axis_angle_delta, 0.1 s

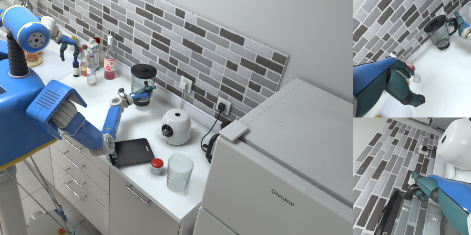R 735 -59 213, 81 43 39, 53 -83 -19, 0, tips 57 99 78, 22 48 71, 5 51 70. L 467 269 314, 0 -1 -100, -100 0 0, 63, tips 15 -7 124, 21 -86 126, 4 -86 125. Base. Camera -523 -1219 1292, 64 47 -60, 66 -74 12

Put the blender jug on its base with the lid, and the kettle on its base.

right position: -0.1 0.0 0.6; rotation: 0.79 -0.61 0.00 1.3; thumb: 0.3 -0.1 0.1; index: 0.0 0.2 -0.1; middle: 0.0 0.0 0.0
left position: -0.1 0.0 0.0; gripper: 6.3; index: 0.0 0.0 0.0; middle: 0.0 0.0 0.0
base: 0.0 0.0 0.0
